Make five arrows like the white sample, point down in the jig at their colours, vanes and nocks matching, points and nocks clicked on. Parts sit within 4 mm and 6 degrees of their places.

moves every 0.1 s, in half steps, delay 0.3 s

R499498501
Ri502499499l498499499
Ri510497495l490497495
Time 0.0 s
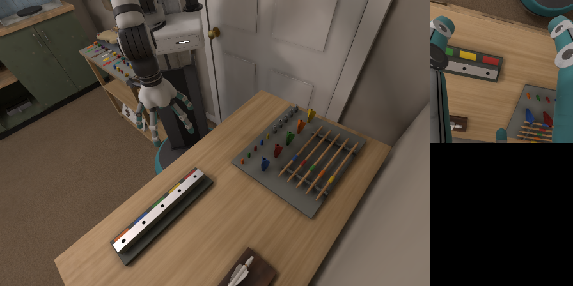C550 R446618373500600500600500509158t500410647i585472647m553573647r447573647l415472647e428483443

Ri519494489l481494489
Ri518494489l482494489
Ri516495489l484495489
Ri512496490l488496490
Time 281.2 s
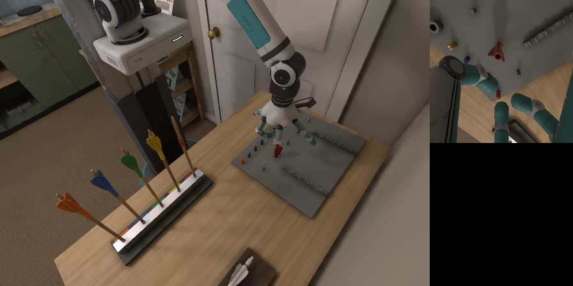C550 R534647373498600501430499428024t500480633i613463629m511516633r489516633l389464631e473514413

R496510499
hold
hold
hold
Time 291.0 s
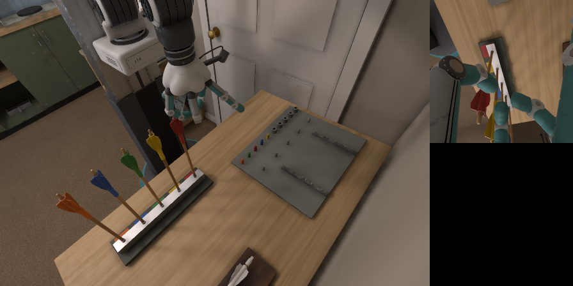C550 R478598353500600500471500404023t500481632i609465633m512515633r489515633l389464631e430478422

R542608532503446500500
R539608529501446499500l499500499
R540606527500446497500i503499497
R540606527500444497500
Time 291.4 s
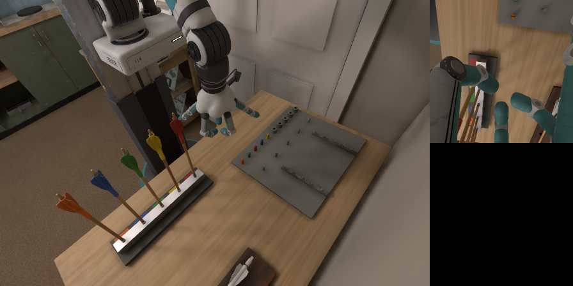C550 R489621359498600503510503401022t500481632i610465632m512515633r489515633l388464630e443487413

R537608530498444496500
R533604529498448496500i503499497
R527598527498456496500
R521584519497468495500
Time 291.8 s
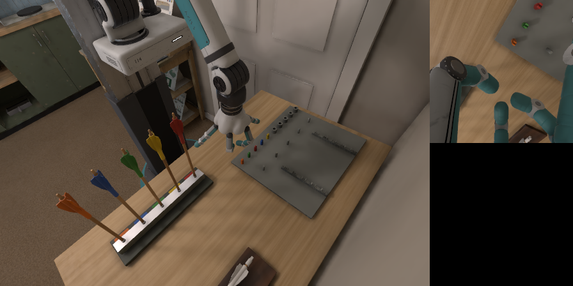C550 R498645365498600502549503413022t500481632i611464631m512515633r489515633l389464631e456500407

R512568513498478496500
R505544507499488499500
R500526503499496499500
hold
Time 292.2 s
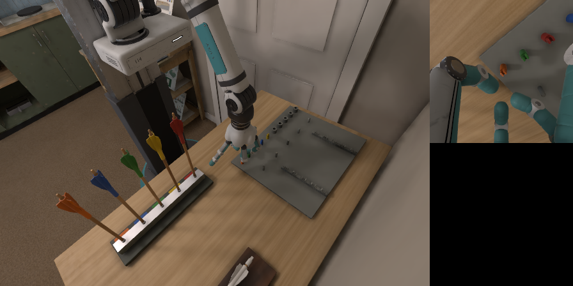C550 R503664369500600501570501429022t500481632i612464630m512515633r489515633l389464631e465513403

R497500500
hold
hold
hold
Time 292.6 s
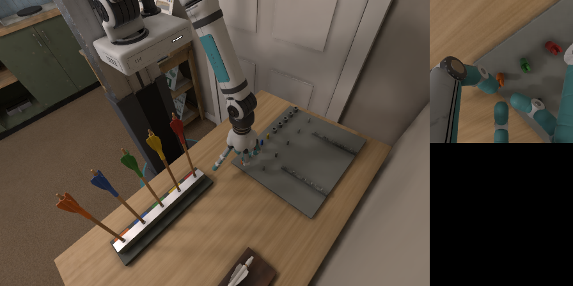C550 R504667370500600500572500430022t500481632i612464630m512515633r489515633l389464631e466516403

hold
R499504499
R499512499
R496522499
R496528499
R497530500
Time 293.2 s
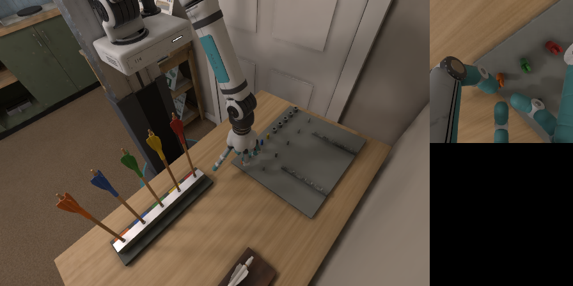C550 R504669370500600500571500430022t500481632i612464630m512515633r489515633l389464631e466517402

R497528500
R497518500
R497508500t500501500i501499499m498499500r501499500
R499502499t500505500m497496500r503496500
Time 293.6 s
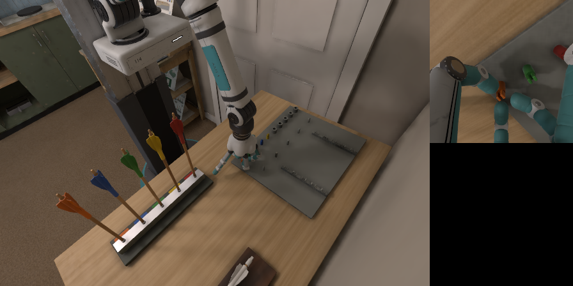C550 R504675369500600500571500430022t500481632i612464630m512515633r489515633l389464631e468522401

R497502500m497496500
Rt500505500m497495500r503496500
Rt500505500m497495500r503496500
Rt500505500m497496500r503496500
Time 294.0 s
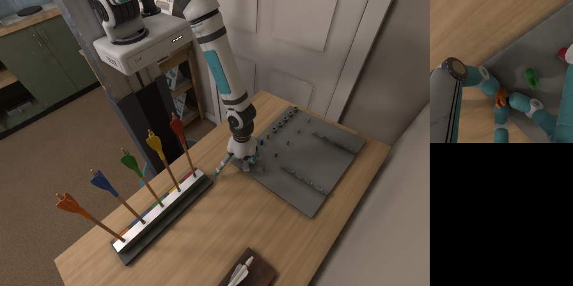C550 R503677369500600500571500430015t500485632i612463630m509513633r491513633l389464631e468523400

Rt500501500m499499499r500499499
R497496500t500502497m498498497r502498497l499500499
R497490500t500504495i497501503m497496495r503496495l502501502
R497480497t500506494i493502506m496495495r504495495l505502504
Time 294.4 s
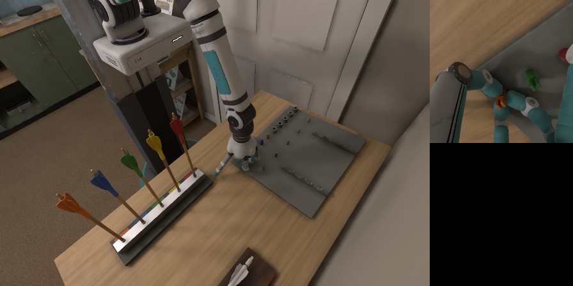C550 R503677369500600500571500430009t500488634i612463630m507510634r492511634l389464631e468523400

R491464486500502500500t500505496i492503507r503496496l507502506
R481450473501504501500t500505497i493502506m497496497r503496497l507502505
R470436449504506504500i494502505l506502505
R456428429506508505500i494502504l506502504
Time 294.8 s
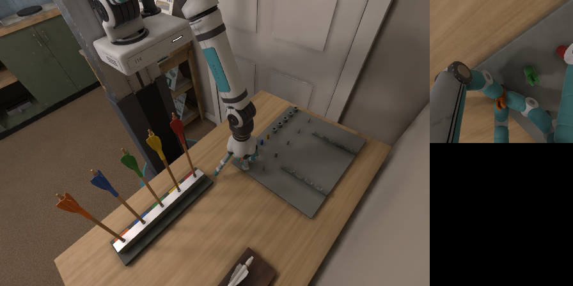C550 R503673368500600500571500430008t500489631i607465634m507509632r493510632l393466635e467520401

R448422414507510504500i496502503l506502504
R444420410506512502500l503501502
R444418410503512503500i496501502l503501502
R441420413501512501500
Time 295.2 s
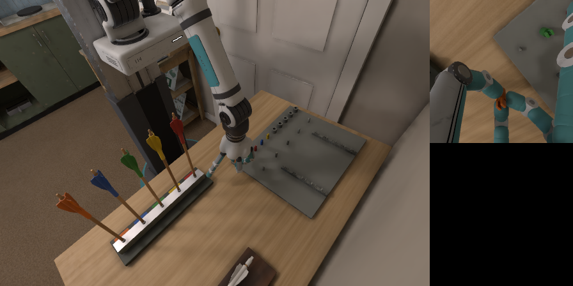C550 R495658354497600504567505426008t500489632i600467640m507509632r493510632l401468640e457512397

R440418414500510500500
R440416414500508497500i496501502
R436416419500506497500i496502502
R432418420497504497500
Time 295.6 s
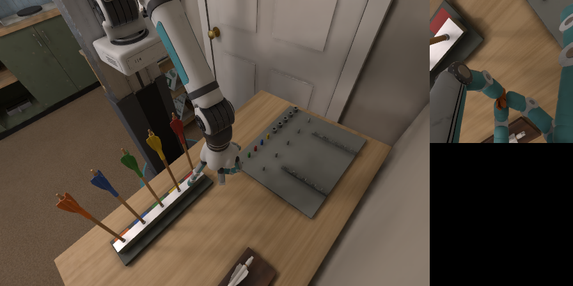C550 R482641335498600506560506420008t500489632i596469642m507509632r493510632l403469642e445506393

R428418425496500499500i496502502l501500500
R424418429496496499500
R418420435494494498500
R411420440494492498500i498500501l503501501
